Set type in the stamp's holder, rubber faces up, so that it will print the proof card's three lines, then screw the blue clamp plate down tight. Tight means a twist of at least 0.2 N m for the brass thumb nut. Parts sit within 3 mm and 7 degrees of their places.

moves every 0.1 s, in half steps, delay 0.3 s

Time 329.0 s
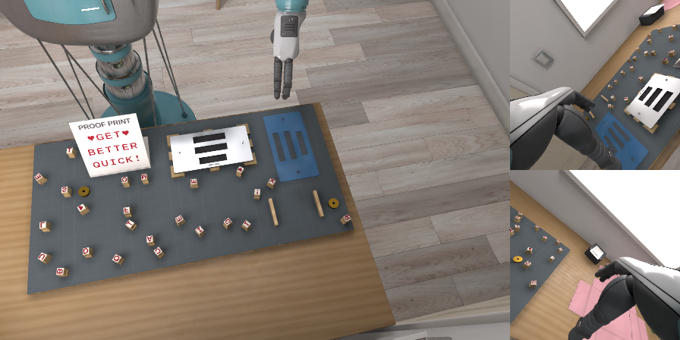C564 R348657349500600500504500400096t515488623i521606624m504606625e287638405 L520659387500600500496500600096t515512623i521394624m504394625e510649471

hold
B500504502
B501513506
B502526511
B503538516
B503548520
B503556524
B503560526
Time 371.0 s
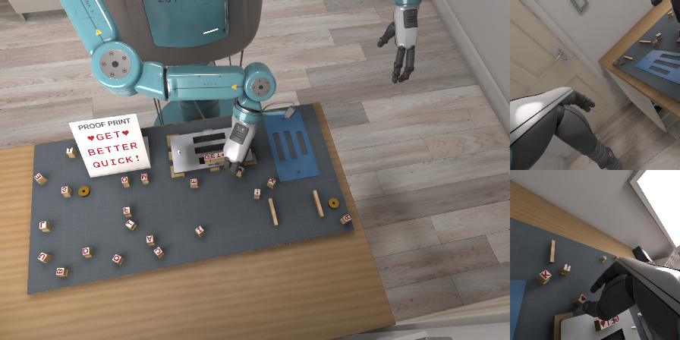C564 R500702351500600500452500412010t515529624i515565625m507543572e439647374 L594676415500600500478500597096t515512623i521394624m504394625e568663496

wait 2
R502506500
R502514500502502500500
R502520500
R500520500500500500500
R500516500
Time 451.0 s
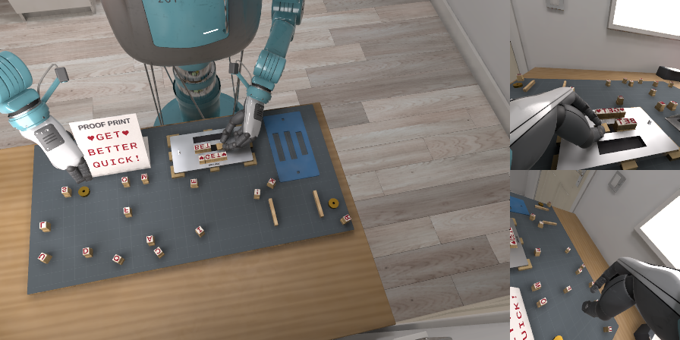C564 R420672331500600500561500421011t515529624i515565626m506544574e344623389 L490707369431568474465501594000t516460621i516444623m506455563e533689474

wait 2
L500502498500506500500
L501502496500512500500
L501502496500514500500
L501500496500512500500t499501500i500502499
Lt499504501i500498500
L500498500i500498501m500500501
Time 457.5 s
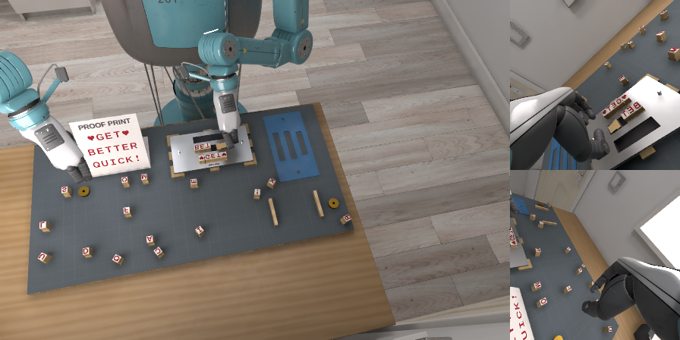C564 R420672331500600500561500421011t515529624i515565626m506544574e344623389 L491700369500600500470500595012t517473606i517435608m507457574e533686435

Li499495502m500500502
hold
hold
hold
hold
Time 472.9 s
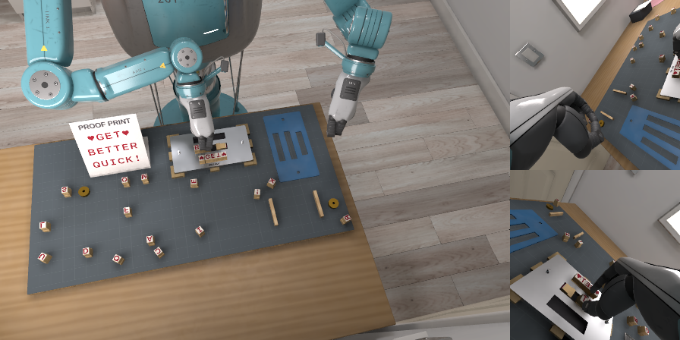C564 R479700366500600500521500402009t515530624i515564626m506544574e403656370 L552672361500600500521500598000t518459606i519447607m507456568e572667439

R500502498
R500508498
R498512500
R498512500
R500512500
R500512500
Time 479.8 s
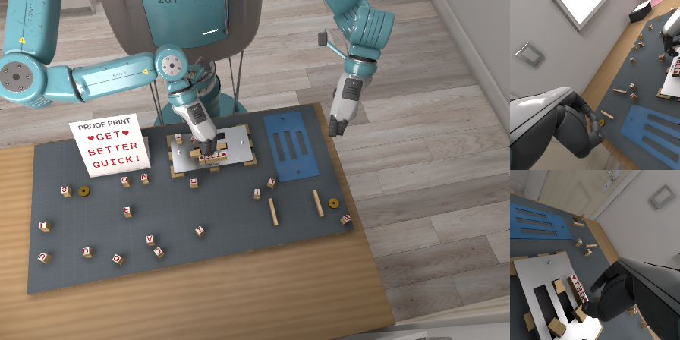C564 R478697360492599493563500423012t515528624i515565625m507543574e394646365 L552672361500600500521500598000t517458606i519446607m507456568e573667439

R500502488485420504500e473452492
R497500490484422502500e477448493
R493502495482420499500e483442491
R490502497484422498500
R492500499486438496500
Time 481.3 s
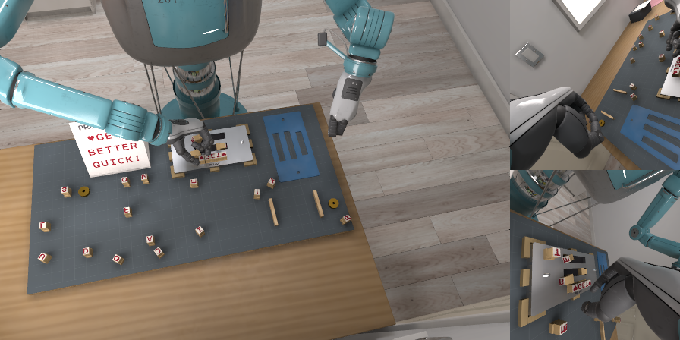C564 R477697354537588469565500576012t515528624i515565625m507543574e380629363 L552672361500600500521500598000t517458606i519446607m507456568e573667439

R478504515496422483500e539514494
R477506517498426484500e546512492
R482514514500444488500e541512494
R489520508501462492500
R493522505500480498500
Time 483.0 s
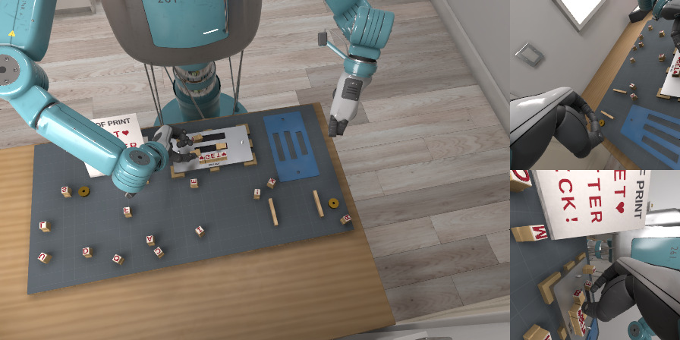C564 R469702361564574521469500595012t515528624i515565625m507543574e393642363 L552672361500600500521500598000t517458606i519446607m507456568e573667439

R498512500
R500512500
R500510500
R500508498
hold
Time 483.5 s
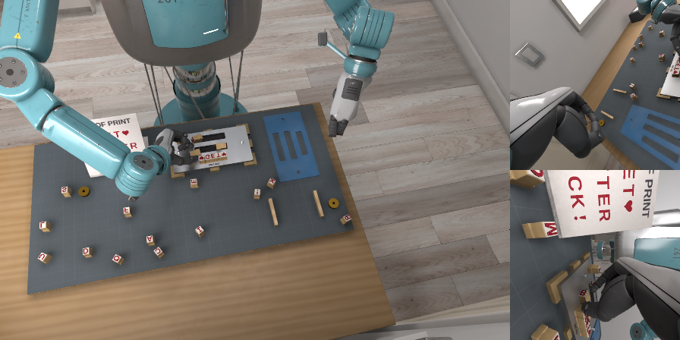C564 R470705360563574521468500595012t515528624i515565625m507543574e395643364 L552672361500600500521500598000t517458606i519446607m507456568e573667439

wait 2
Rt500503500i500497500
Rt500504500i500496500
Rt500504500
Rt500504500i500496500
Rt500503500i500496500
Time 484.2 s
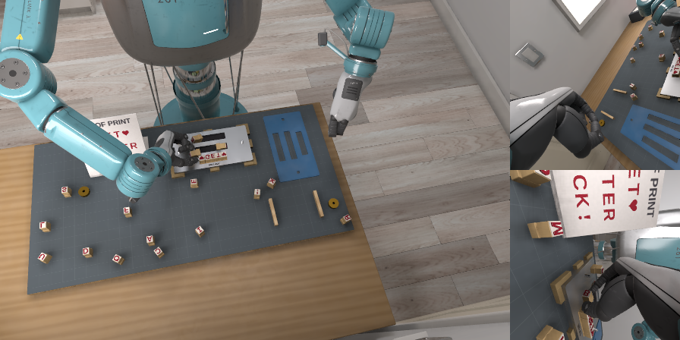C564 R470706360563574521468500595010t515529624i516564625m507543574e396644364 L552672361500600500521500598000t517458606i519446607m507456568e573667439

Rt500503500
Rt500503499i500497499m500500499
Rt500507497i501492497m500500497
Rt501511496i502488496
Ri502489496m500500497
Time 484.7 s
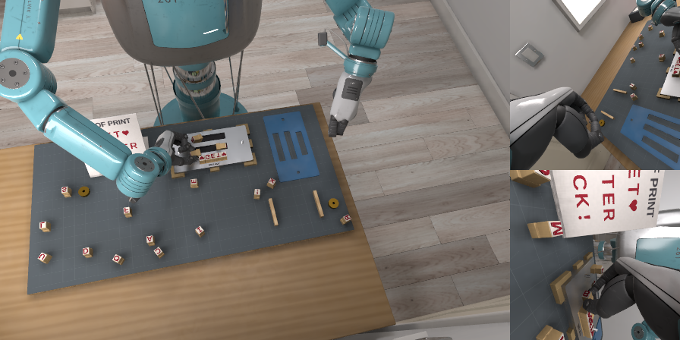C564 R470706360563574521468500595004t515533624i515560626m507543574e396644364 L552672361500600500521500598000t517458606i519446607m507456568e573667439

Rt501511497i502489496m500500497
R500500500m500500497
Rm500500497
R500496500m500500497
R500490500
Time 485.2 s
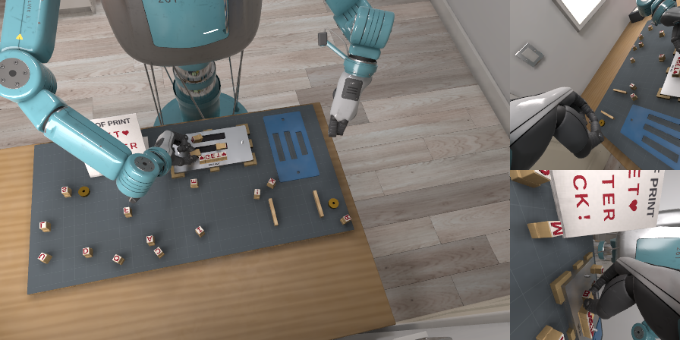C564 R470706360563574521468500595003t515534624i516559625m507544570e396644364 L552672361500600500521500598000t517458606i519446607m507456568e573667439

R500482500m500500497
R500476500
R500472500m500500497
R500472500e491480495
R500476500
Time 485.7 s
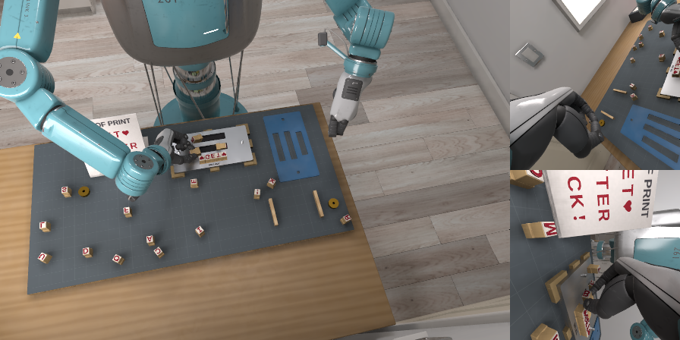C564 R470703360563574521468500595003t515534624i516559625m507544566e395643364 L552672361500600500521500598000t517458606i519446607m507456568e573667439

R500480500499506504500m500501499
R500482500496518514500
R500484500495532523500
R500488500495544536500
R500494498498552542500e489464492
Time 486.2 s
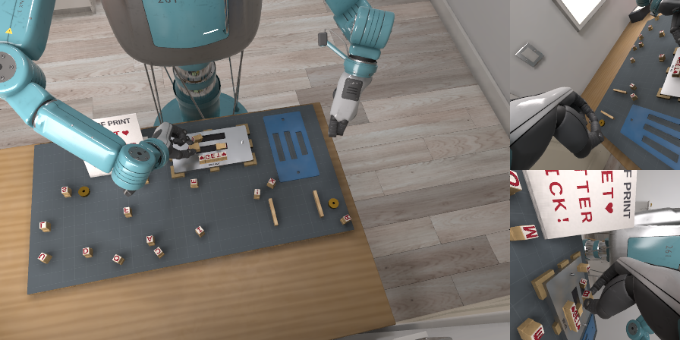C564 R470697360562576519472500596003t515534624i516559625m507544563e393639362 L552672361500600500521500598000t517458606i519446607m507456568e573667439

R503496496502556545500
R503498494506556545500
R505498495510556544500
R505498493514556542500e528472490
R503498490518556541500e529474492
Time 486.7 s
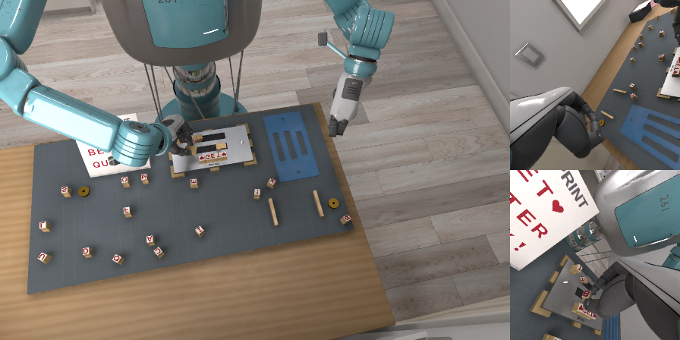C564 R469696359535594495514500599003t515534624i516559625m507545563e389631361 L552672361500600500521500598000t517458606i519446607m507456568e573667439

R502498488523556540500e529484494
R500500488527556536500e527496496
R502502488532556533500e525502497
R500502486534558531500
R498502486536556527500t502512497
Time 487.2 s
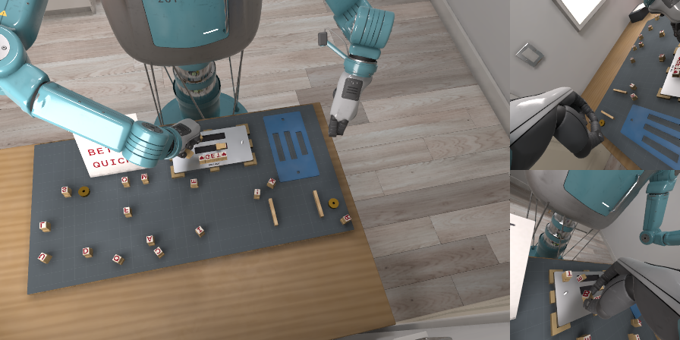C564 R468696357496600504561500579003t515534624i516559625m507545563e396625359 L552672361500600500521500598000t517458606i519446607m507456568e573667439

R496502485539556522500
R496504487540556518500
R494504485542556514500
R492508487543554510500e478550515
R492514489538546505500e473554518
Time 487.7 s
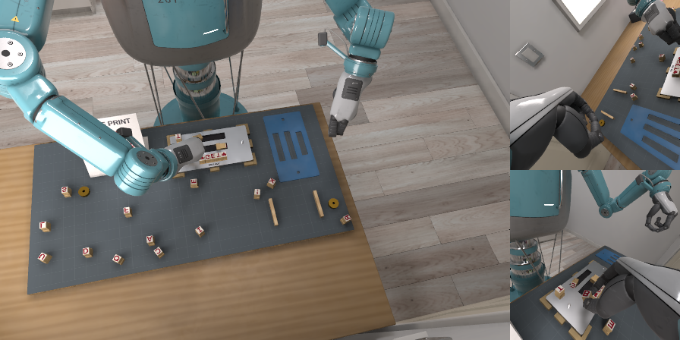C564 R467696354483589543592499538003t516534624i516559625m507545563e400629359 L552672361500600500521500598000t517458606i519446607m507456568e573667439

R493522493528536502500e479550519
R497530495516522500500e494542515
R498532498508510499500
R500526500
R500516500
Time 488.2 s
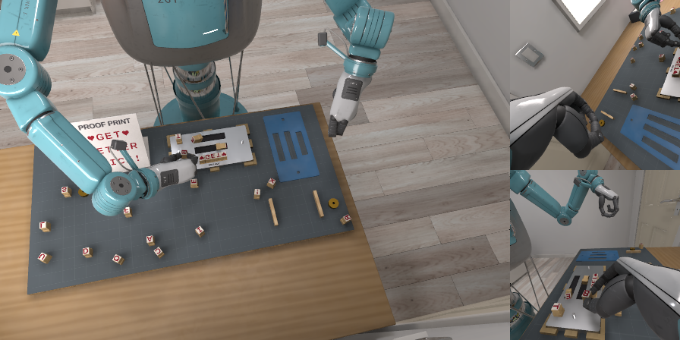C564 R466698353501569572600500498003t516534624i516559625m507545563e396640362 L552672361500600500521500598000t517458606i519446607m507456568e573667439

hold
hold
hold
R500500498500500502500
R501502494501500504500
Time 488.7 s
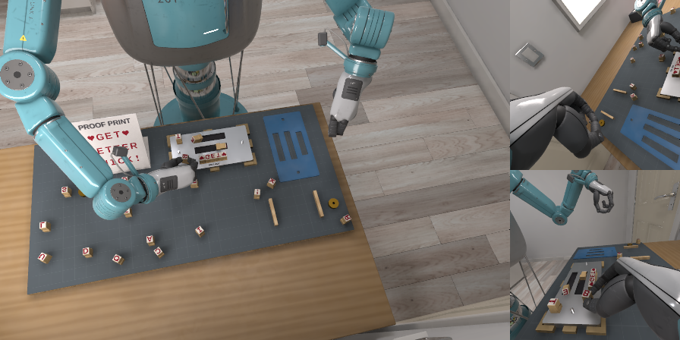C564 R466703353503567574600500496003t516534624i516559625m507545563e397645364 L552672361500600500521500598000t517458606i519446607m507456568e573667439

R501504492501498506500
R501506492501498506500
R503508496
R500508500
R500506500
R500506500
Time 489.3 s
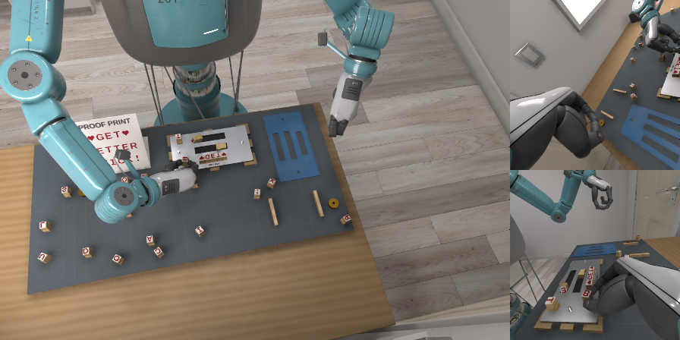C564 R466704351500567574600504497003t516534624i516559625m507545563e400645364 L552672361500600500521500598000t517458606i519446607m507456568e573667439

hold
hold
R500504500
hold
R500500500
hold
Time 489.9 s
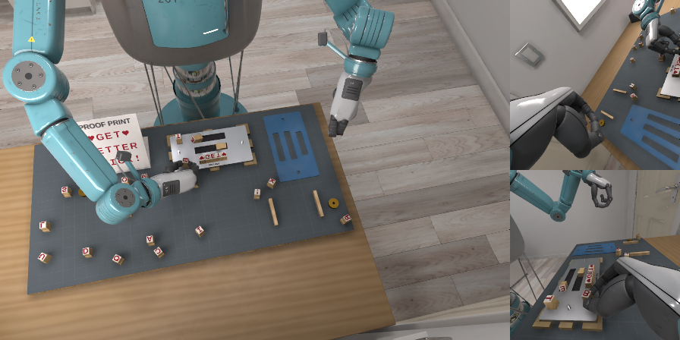C564 R466705351500567574600504497003t516534624i516559625m507545563e402646364 L552672361500600500521500598000t517458606i519446607m507456568e573667439

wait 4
R500500500t501510496i501491497
R500498500t500505499i500496499
Rt500499500i500501500
R500496500
R500490500t500498500i500501500
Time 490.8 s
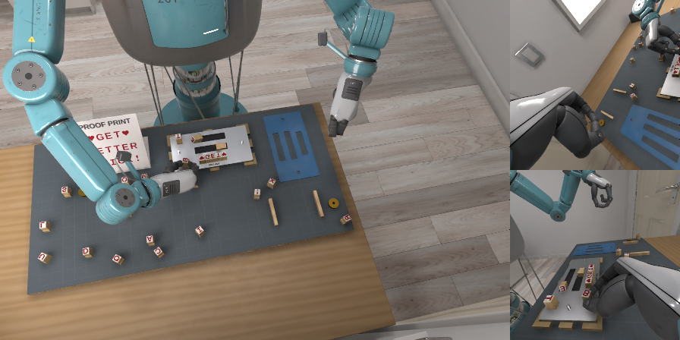C564 R466705351500567574600504497003t516534624i516559625m507545563e402646364 L552672361500600500521500598000t517458606i519446607m507456568e573667439

R500480500t500498500i500502500
R500466502498502500500t500497500i500503500
R499458506496508499500i500502500m500500501
R500466516488522502500t500498500i500502500m500498504
R500480528481536503500m500499507
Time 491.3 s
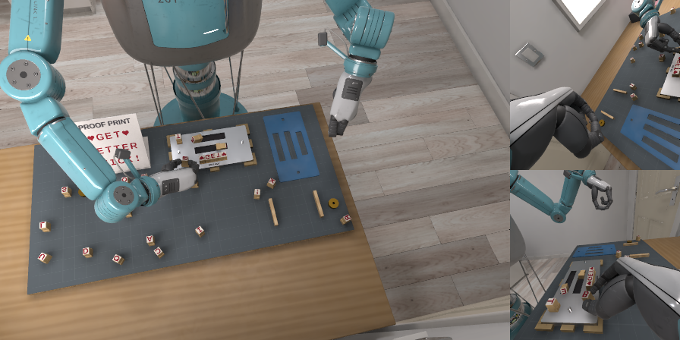C564 R466702351500567574600504497007t516531624i516562625m507545563e400644364 L552672361500600500521500598000t517458606i519446607m507456568e573667439

R501490536475546506500i499501500m500500505e392456519
R502494543470554510500t499499500i499501500m500500503e409436515
R504494539475548508500m499500502e442430508
R504494529484532502500m499500502e476440499
R503498519490522503500m500500502e499444492
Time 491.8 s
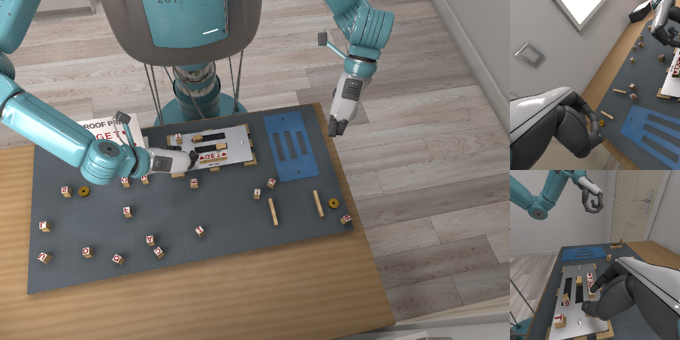C564 R467697357516579560595506468010t516529624i515565625m507544569e379636365 L552672361500600500521500598000t517458606i519446607m507456568e573667439

R502500516493518505500m500500502
R502498516493516507500m500500502
R501498518493516505500m500500502
R504498517493518505500m500500502
R505502523488526510500
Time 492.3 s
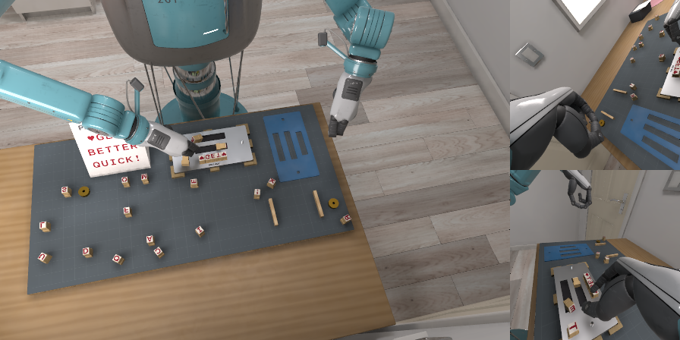C564 R468696363525587543583504444011t515528624i515565625m506543572e373620365 L552672361500600500521500598000t517458606i519446607m507456568e573667439

R507504533483540518500e489590521
R507508533479548517500e510586514
R505516523484540514500
R504520513491524509500
R503520507
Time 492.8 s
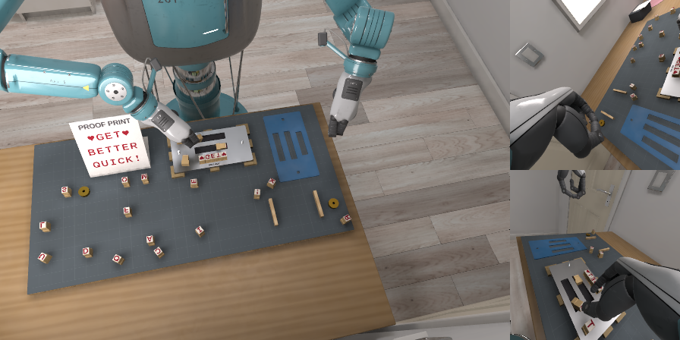C564 R469697369524593528566505425011t515528624i515565625m506543574e370630368 L552672361500600500521500598000t517458606i519446607m507456568e573667439

R502514502
hold
hold
hold
hold
